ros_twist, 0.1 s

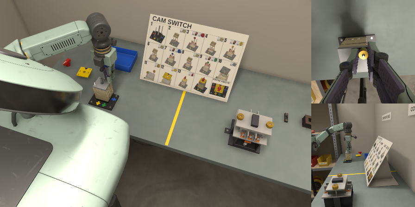R 584 91 129, 0 1 -100, -9 -100 -1, 15. Base. Camera -18 -299 885, 57 17 -80, 32 -95 2

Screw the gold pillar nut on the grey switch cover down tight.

twist: {linear: {x: 0.000, y: 0.000, z: 0.000}, angular: {x: -0.07, y: 0.04, z: -2.21}}
gripper: {position: 0.011}
cmd_vel: {linear: {x: 0.000, y: 0.000}, angular: {z: 0.00}}
